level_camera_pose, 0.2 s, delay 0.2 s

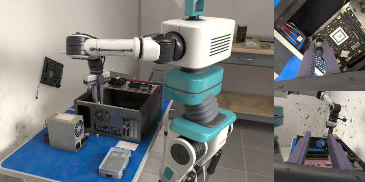R 122 386 1603, -49 -1 -87, -87 0 49, 42. L -192 581 1257, 1 100 0, 80 -1 61, 17. Base. Camera 739, 0 38 93, 100 -1 0
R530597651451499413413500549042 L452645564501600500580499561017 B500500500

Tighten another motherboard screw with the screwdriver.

L452646564501600500580499561000
